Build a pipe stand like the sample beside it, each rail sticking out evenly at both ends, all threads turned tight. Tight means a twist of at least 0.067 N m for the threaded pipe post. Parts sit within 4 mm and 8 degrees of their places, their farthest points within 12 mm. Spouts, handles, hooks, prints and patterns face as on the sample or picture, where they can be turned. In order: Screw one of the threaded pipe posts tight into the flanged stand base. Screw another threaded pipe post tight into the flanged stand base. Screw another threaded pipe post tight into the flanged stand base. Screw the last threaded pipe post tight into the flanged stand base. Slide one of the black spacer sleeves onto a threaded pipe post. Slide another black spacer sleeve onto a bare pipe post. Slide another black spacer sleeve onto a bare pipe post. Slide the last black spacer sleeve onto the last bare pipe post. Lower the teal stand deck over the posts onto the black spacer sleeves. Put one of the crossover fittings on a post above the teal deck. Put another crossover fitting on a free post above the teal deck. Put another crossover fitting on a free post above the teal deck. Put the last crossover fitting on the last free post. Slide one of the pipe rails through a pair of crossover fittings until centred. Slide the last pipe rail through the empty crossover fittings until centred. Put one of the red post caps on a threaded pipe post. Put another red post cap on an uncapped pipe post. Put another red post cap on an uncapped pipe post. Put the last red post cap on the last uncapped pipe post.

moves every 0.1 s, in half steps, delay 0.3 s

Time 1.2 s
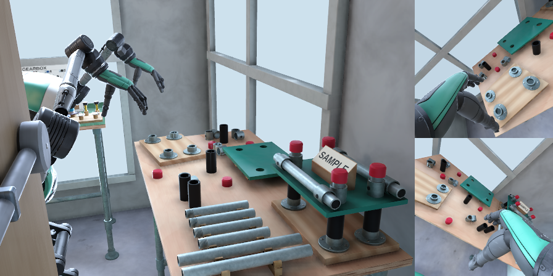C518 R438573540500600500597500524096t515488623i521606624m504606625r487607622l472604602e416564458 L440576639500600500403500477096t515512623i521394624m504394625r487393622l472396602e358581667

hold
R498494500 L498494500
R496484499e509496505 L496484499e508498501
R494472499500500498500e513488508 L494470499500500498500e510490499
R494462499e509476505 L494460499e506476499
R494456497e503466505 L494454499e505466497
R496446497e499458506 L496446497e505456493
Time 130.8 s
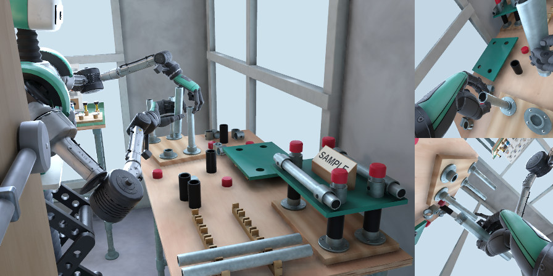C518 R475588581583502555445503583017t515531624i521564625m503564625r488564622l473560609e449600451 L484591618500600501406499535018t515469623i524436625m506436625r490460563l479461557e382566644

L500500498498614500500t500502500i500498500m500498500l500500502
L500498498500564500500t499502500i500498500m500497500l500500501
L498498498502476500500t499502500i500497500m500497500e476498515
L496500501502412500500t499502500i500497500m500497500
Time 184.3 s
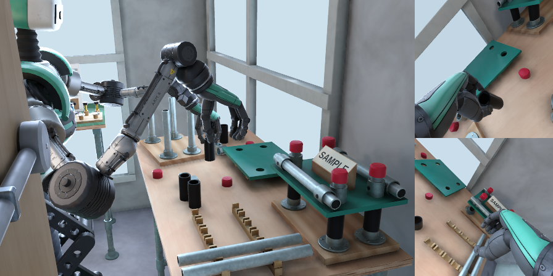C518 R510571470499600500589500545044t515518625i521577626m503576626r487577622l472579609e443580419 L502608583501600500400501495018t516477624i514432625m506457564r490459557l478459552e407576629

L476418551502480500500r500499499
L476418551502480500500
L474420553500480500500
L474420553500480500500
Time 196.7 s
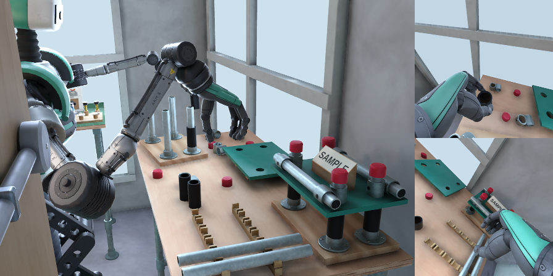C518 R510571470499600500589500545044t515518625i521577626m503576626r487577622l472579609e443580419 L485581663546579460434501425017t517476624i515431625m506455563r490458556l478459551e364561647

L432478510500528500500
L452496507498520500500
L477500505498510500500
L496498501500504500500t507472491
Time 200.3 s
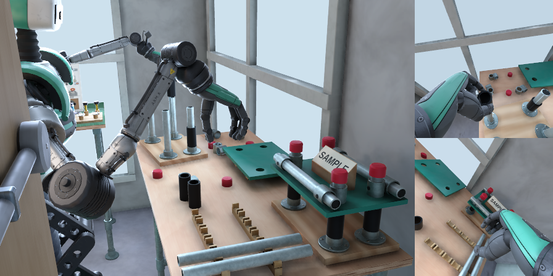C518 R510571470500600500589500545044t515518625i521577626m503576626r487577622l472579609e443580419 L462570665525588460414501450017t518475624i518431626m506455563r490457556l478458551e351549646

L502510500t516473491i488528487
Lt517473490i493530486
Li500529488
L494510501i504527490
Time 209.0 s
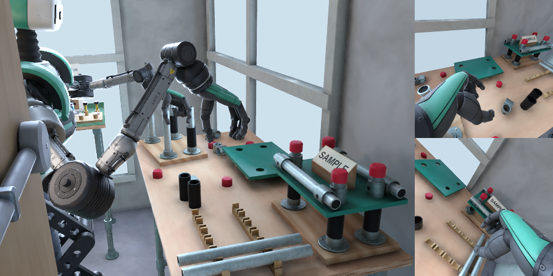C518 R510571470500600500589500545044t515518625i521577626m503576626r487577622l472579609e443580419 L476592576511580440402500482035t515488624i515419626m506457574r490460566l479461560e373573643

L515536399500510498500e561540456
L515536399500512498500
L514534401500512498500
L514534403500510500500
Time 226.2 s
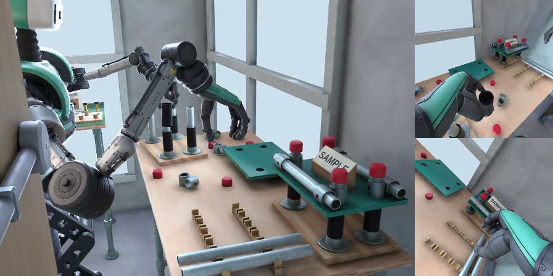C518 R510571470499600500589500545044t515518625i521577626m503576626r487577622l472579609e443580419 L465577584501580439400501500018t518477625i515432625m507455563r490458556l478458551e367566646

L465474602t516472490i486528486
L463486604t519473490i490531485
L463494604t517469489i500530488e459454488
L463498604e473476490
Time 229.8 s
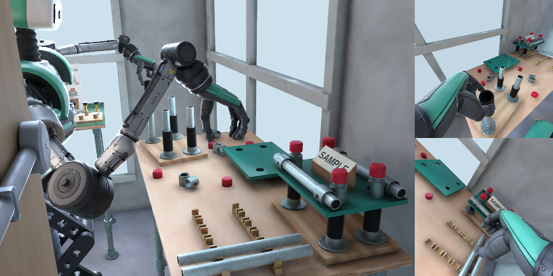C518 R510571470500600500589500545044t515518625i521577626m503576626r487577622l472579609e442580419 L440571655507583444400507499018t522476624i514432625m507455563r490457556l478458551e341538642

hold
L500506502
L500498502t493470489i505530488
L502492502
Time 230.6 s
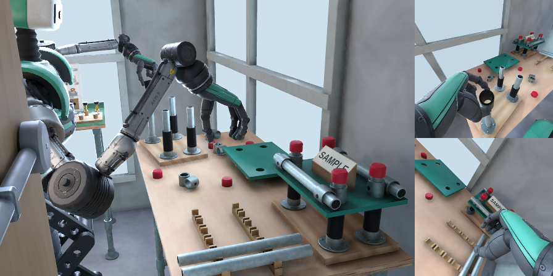C518 R510571470499600500589500545044t515518625i521577626m503576626r487577622l472579609e442580419 L440570656506583444400506499012t505473622i531436625m507455563r490457556l478458551e341538643

Lt521473491i489528486
L500498500498500500500t521472490i491530486
L500502498494500501500i499530487
L501506496492500503500t507468489i502528489
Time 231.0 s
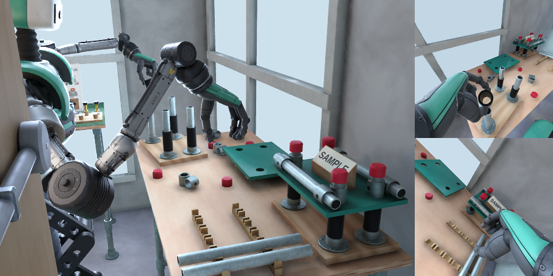C518 R510571470500600500589500545044t515518625i521577626m503576626r487577622l472579609e442580419 L440569655506583445400506499017t510476624i521432626m507455563r490457556l478458551e341538642

L500510498493500503500t500468489i504527490
L500514498494500501500t496469490
L498514498
L498516500t494470490i504529489
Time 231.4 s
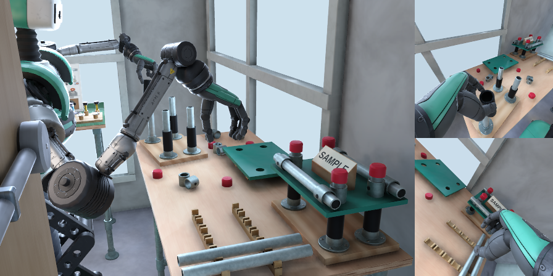C518 R510571470500600500589500545044t515518625i521577626m503576626r487577622l472579609e442580419 L440570655505581441400505499017t526476624i515433625m507455563r490457556l478458551e342539643

hold
hold
Lt492470490
hold
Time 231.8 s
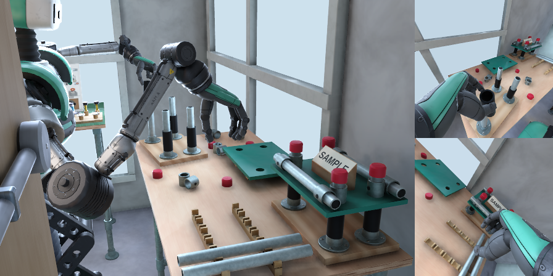C518 R510571469500600500589500545044t515518625i521577626m503576626r487577622l472579609e442580419 L440571654505579439400506499017t526476624i514432625m507455563r490457556l478458551e342539643

hold
L500506502t490470490i505529489
L502500502
L502494502
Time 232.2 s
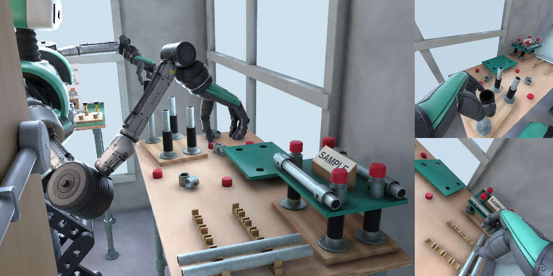C518 R510571470500600500589500545044t515518625i521577626m503576626r487577622l472579609e442580419 L440571654505579439400506499017t526476624i515432625m507455563r490457556l478458551e342540643

L502488502
hold
Li506531488
hold
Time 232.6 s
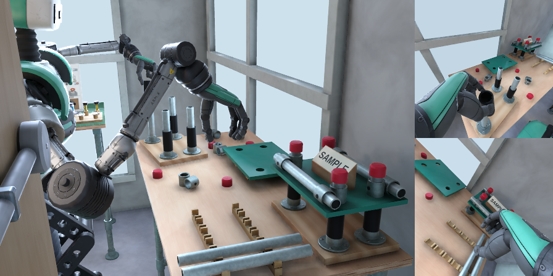C518 R510571470500600500589500545044t515518625i521577626m503576626r487577622l472579609e442580419 L440570655504579439400505499018t519476624i514432625m507455563r490457556l478458551e342540643

hold
L500496500504500503500t506470490
L500498498507502505500
L501498496511504508500
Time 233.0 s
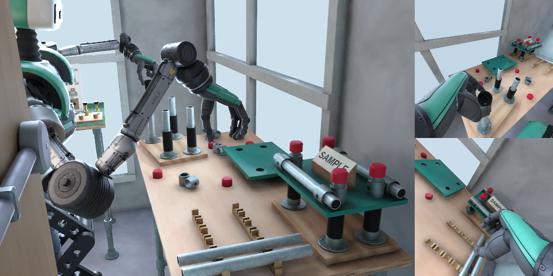C518 R510571470500600500589500545044t515518625i521577626m503576626r487577622l472579609e442580419 L440569655505580440400505499018t511476624i514432625m507455563r490457556l478458551e342540643

L501500496511502508500
L500506498507502505500
L500512498
L500512500
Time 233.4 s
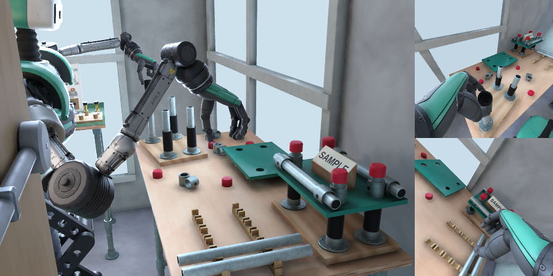C518 R510571470500600500589500545044t515518625i521577626m503576626r487577622l472579609e442580419 L440569655500583444400501500018t513477624i514432625m507455563r490457556l478458551e343540643

L500510500
hold
Lt505469489i505530488
hold
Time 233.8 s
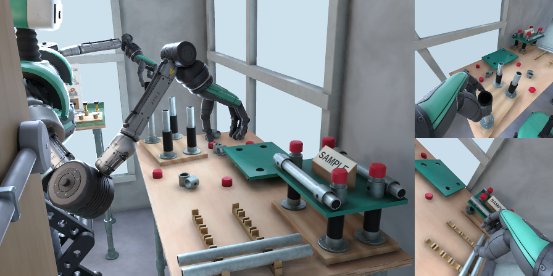C518 R510571470500600500589500545044t515518625i521577626m503576626r487577622l472579609e442580419 L440572654499584446400499501018t513477624i515432625m507455563r490457556l478458551e343540644

hold
L502522498498500500500t507469489i489528487
L505552497494500499500t511468490
L507582497490500499500t514469490i490528487
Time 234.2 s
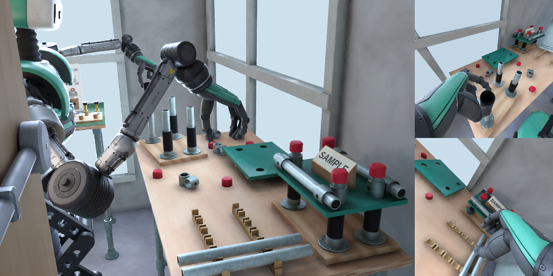C518 R510571470500600500589500545044t515518625i521577626m503576626r487577622l472579609e442580419 L439573655498584446400498501016t511477624i533437625m507455563r490457556l478458551e343540643

L504596503488500498500t515468489i497529487
L498604502t513467489i501527489
L496608497496500501500i504525490
L499594496i501527489
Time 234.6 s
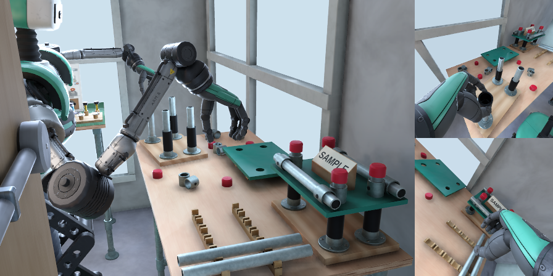C518 R510571470499600500589500545044t515518625i521577626m503576626r487577622l472579609e442580419 L441584654499582442400499501019t514478624i516434625m507455563r490457556l478458551e344542644

L499578496
L497552495t507466488i505526490
L496530497
hold
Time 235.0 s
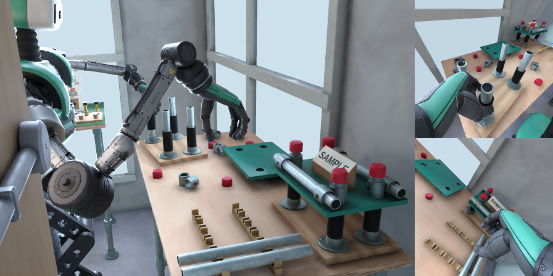C518 R510571470499600500589500545044t515518625i521577626m503576626r487577622l472579609e442580419 L441606655499580440400500501019t518478625i515433625m507455563r490457556l478458551e347548645

L499506494t504474492i501521493
L499504494t502491499i498509498
Lt500501500i499500500
Lt501502500i499499500
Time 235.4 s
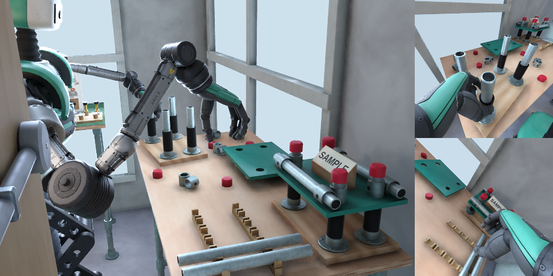C518 R510571470500600500589500545044t515518625i521577626m503576626r487577622l472579609e442580419 L440610655499580440400500500019t518478625i519433625m507455563r490457556l478458551e348549645

Lt501502500i499498500
Lt501502500i499498500
Lt500505500i499495500m500500502r500501501l500501501
Lt499508499i500489500m500501506r500500503
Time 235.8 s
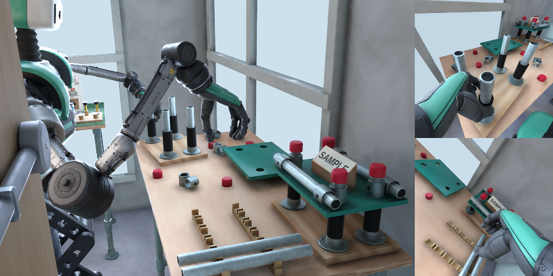C518 R510571470500600500589500545044t515518625i521577626m503576626r487577622l472579609e442580419 L440610655499580440400499501022t517480625i517431625m507455563r490457556l478458551e348549645

Lt498506500i499491500m500502507r500501504l501502505
Lt498503500m500501507r500503504l500501503
Lm499500506r500502506l501501506
Lt499499500
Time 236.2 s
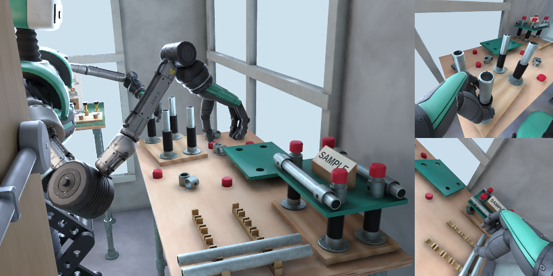C518 R510571470500600500589500545044t515518625i521577626m503576626r487577622l472579609e442580419 L440610654499580440400499501032t517486624i516423625m507456566r490458558l478459552e348549645

Lr500500504l501501504
Lm500500501l500500502
hold
Lr500500501
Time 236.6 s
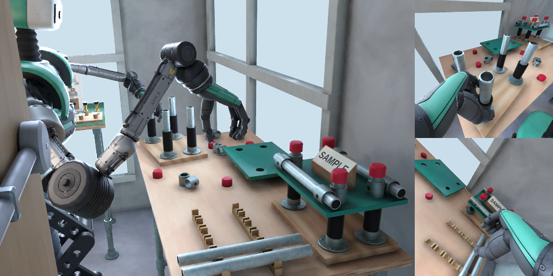C518 R510571470500600500589500545044t515518625i521577626m503576626r487577622l472579609e442580419 L440610655499580440400499501034t515487625i515420625m506457573r490460564l479461558e348549645

hold
L500496500
L500478500
L500456500
L500434500
L500420500
L500414500
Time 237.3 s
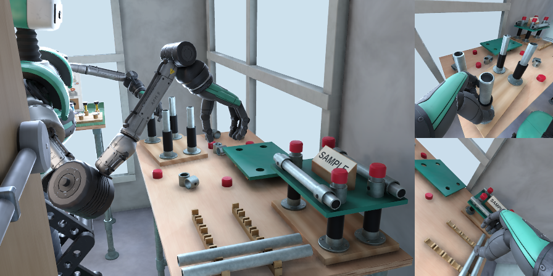C518 R510571470499600500589500545044t515518625i521577626m503576626r487577622l472579609e442580419 L440607655499580440400499501034t515487625i515420625m506457574r490460566l478461559e347547645

L500416500
L500428500
L500444500
L500468500
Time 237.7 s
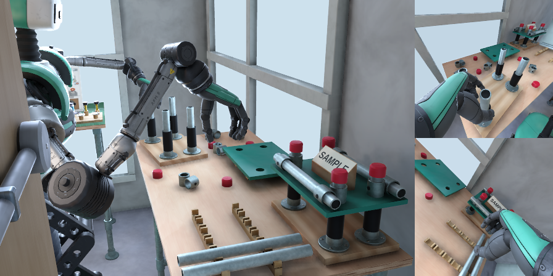C518 R510571470500600500589500545044t515518625i521577626m503576626r487577622l472579609e442580419 L440593655499580440400499501034t515487625i515420625m506457574r490460566l478461559e345544644

hold
hold
L500500500
hold
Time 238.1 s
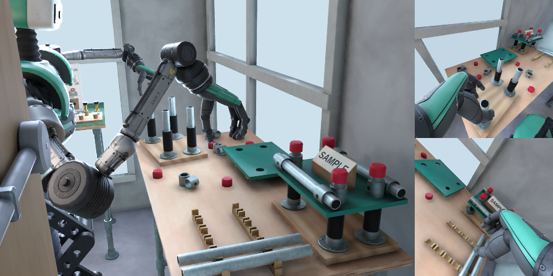C518 R510571470500600500589500545044t515518625i521577626m503576626r487577622l472579609e442580419 L440581654499580440400499501034t515487625i515420625m506457574r490460566l478461559e344542644

B505500499
B515501498
B525502498
B531502497
B534502497
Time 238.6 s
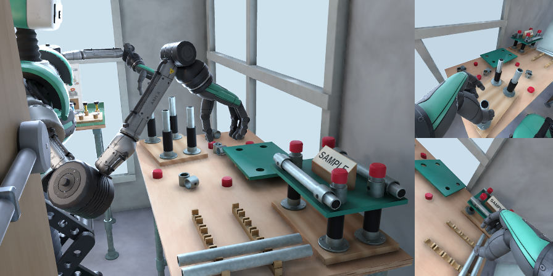C518 R510571470500600500590500545044t515518625i521577626m503576626r487577622l472579609e443580419 L441581654499580440400499501034t515487625i515420625m506457574r490460566l478461559e345542644

B533502496
B529502497
B521502498
B511501499
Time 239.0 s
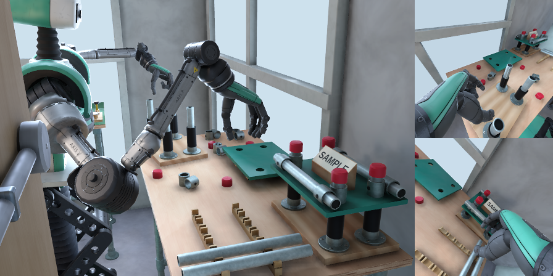C518 R524571474499600500590501544044t515518625i521577626m503576626r487577622l472579609e453580423 L456582659498580440400499502034t515487625i515420625m506457574r490460566l478461559e357542649

hold
hold
hold
hold
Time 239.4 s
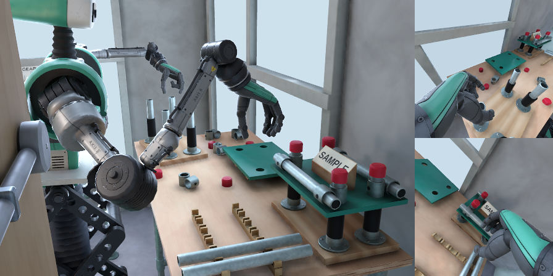C518 R531571476499600500590501543044t515518625i521577626m503576626r487577622l472579609e462580425 L464582662497580440400498503034t515487625i515420625m506457574r490460566l478461559e367542652

hold
hold
hold
hold
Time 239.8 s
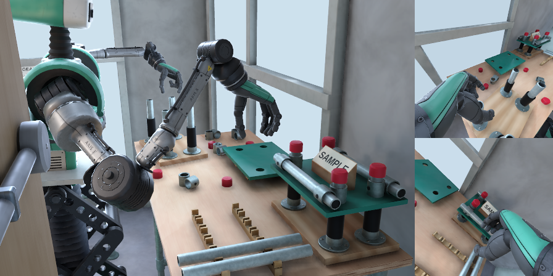C518 R530571475500600500590500543044t515518625i521577626m503576626r487577622l472579609e461580425 L463581661498580440400499502034t515487625i515420625m506457574r490460566l478461559e367542652

hold
hold
hold
Rt500496500i499505501m501495497r500498499
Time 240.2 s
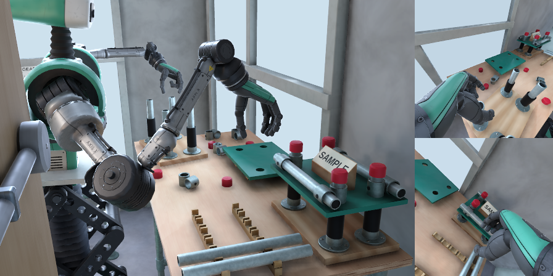C518 R530571475500600500590500543044t515518625i521577626m503576626r487577622l472579609e461580425 L463581661498580440400499502034t515487625i515420625m506457574r490460566l478461559e367542652

Rt500487501i497515501m501479485r501484492l501492499
Rt500477500i495524500m502472469r502467473l505472489
Rt500475498i495523497m502474455r502466455l507460468
Rt500482497m502488468r502481458l505470455
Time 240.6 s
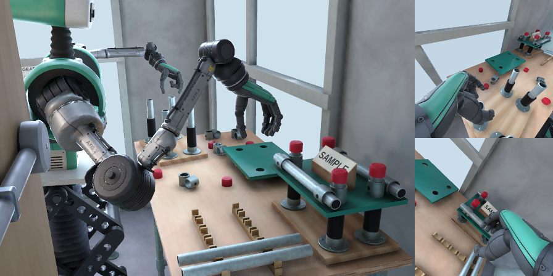C518 R530571476499600500590500543047t515514625i520582627m504569621r488572620l473577609e461580425 L463581661498580440400499502034t515487625i515420625m506457574r490460566l478461559e367542652

Rm501495483r501494474l502488464
Rm500499494l500500481
Ri500501500m500499495r500500498l501500496
Rr500501495l500500497
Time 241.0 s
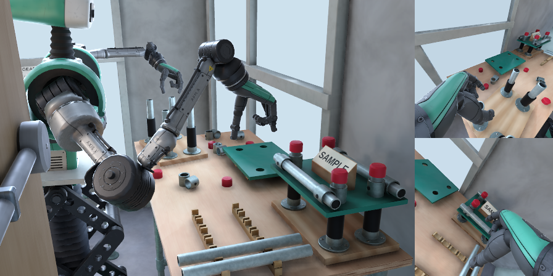C518 R530571476500600500590500543069t515490623i516604624m506544580r490540575l479537571e461580425 L463581661498580440400499502034t515487625i515420625m506457574r490460566l478461559e367542652

Rr500500498
Rt500504501i500499500r500501496l500501498 Lt500501500i500498500
R508504515502502500500t500510502i500494502 L515504492502498500500t500506500i500493500
R517512539504502501500i500489501 L537510479502496500500t500512500i500488500
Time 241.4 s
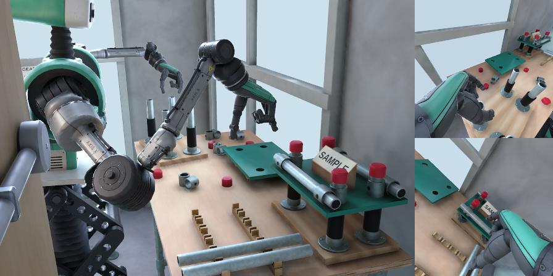C518 R530571476500600500590500543071t515488623i515606624m506543574r490540568l479539560e461580425 L463581661498580440400499502034t515487625i515420625m506457574r490460566l478461559e367542652

R529520563506504503500t500508501 L561522467504494501500t500512500i500488500
R539526580510506503500 L579532459506492501500
R544528589510508503500t500505501i500497501 L588538454506490499500
R543530591510508503500t500500499i500500501 L588540452506490499500
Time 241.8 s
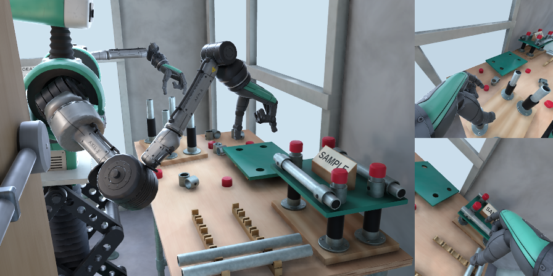C518 R533573483498600502591500542056t515498625i515595625m506543574r490541566l479539559e465581429 L470583657499581441400498500049t515497625i515409626m506457574r490460566l478461559e370546653

R542530589510506503500 L584542452506490499500
R540536589512506502500t500498499i500501499 L584542452506490499500
R538540586512508502500t500499500 L586542452506490499500
R538546584510508501500 L588542454506490499500
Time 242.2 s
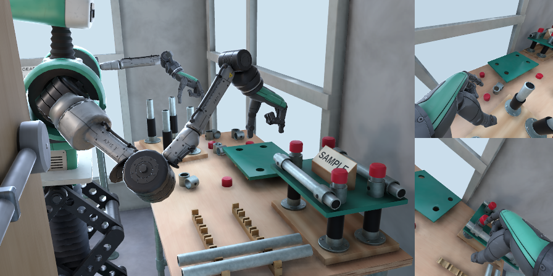C518 R541579500496600508593501538053t515501625i515594626m506543574r490541566l479539559e472583439 L486591649502583444400498494054t515500625i515406625m506457574r490460566l478461559e378555655

R537552580508506501500 L586542454506490499500
R535560576508506501500 L586542454506490499500
R532568569510506501500 L584542454506490499500e570526478
R531574565510506501500 L584544452508490499500
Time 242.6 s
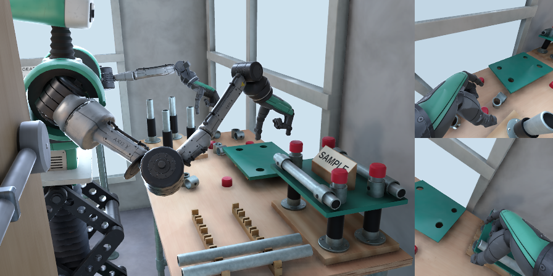C518 R550589521494599516594500533054t515499624i516594625m506543574r490541566l479539559e477586455 L507601638506585448401499486054t515500625i515406625m506457574r490460566l478461559e396569652

R528580559508506501500 L586544454508490499500
R525588552506504501500 L586544454506490499500
R520582541506504501500 L575538458506490499500
R514568530 L559530466506492499500
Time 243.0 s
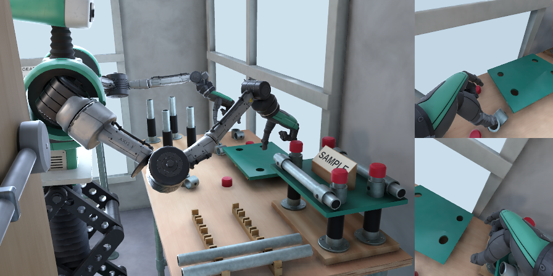C518 R556604535493597522596501529054t515499624i516594625m506543574r490541566l479539559e478590465 L525610628509588453402500480054t515500625i515406625m506457574r490460566l478461559e412574646

R508542515502502500500 L535520481504494499500
R501518506 L513508494
L502502500
hold
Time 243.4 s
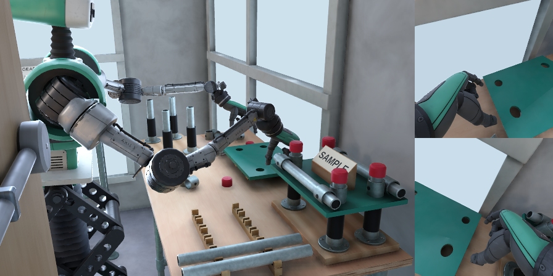C518 R559618542492597524596501528054t515499624i516594625m506543574r490541566l479539559e476593471 L538616621512589456403501475054t515500625i515406625m506457574r490460566l478461559e423577639

hold
R500514498 L498514500
R498530500 L498532500
R496544499500502500500 L498546500
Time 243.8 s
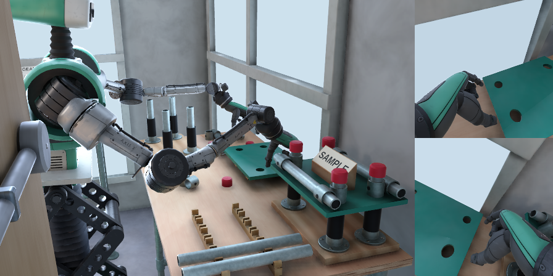C518 R559618542492597525596501528054t515499624i516594625m506543574r490541566l479539559e476593471 L539617621513589456403501474054t515500625i515406625m506457574r490460566l478461559e424577639

R498548500 L500550502
R498548500 L498546502
R500536500 L500536500
R500522500 L500522498
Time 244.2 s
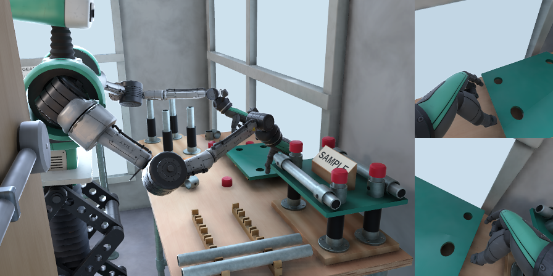C518 R559625542492597525596501527054t515499624i516594625m506543574r490541566l479539559e475595471 L539624621513589456403501474054t515500625i515406625m506457574r490460566l478461559e424580638

hold
hold
hold
hold
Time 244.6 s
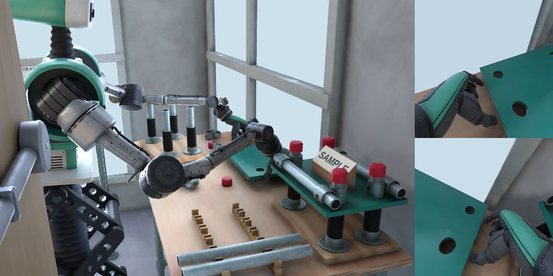C518 R559632542492597525596501527054t515499624i516594625m506543574r490541566l479539559e473597471 L539631621513589456403501474054t515500625i515406625m506457574r490460566l478461559e424583636

R499498504 L501498496
R499498510 L501498490
R496500516 L504500484
R493500517 L505500482
R493498517 L504498484
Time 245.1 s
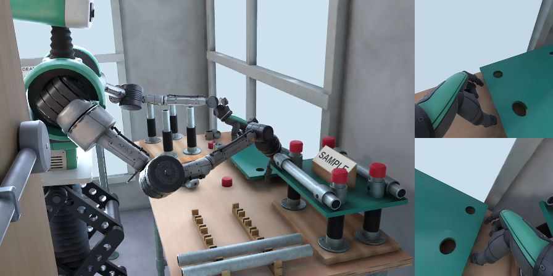C518 R559632543492597525596501527054t515499624i516594625m506543574r490541566l479539559e473598471 L539631621513589456403501474054t515500625i515406625m506457574r490460566l478461559e424583636

R496498516 L504498484
R496498514i501500501 Lt503501500
Rt504500500 L502498486
Rt506500500i503499501 Lt505501500i503500500
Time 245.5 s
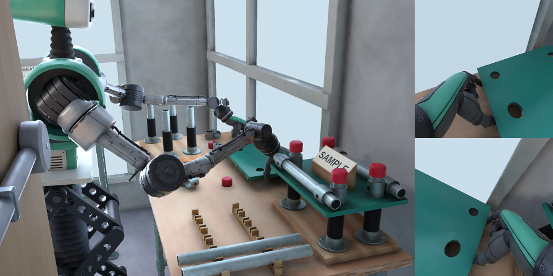C518 R558632545493597524597501526054t512499624i514595625m506543574r490541566l479539559e473597473 L539631618513589457404501474054t512500624i513406625m506457574r490460566l478461559e425583635

R495500509 Lt506501500i504500500
R495496509t508500501i504499501 L502494488t507501500
R493476509i505499501 L499474490i505500501e501486508
R490448513t509500501 L497448492t508501500i505500501
R478424523502496500500t509501501 L482426499i505500501
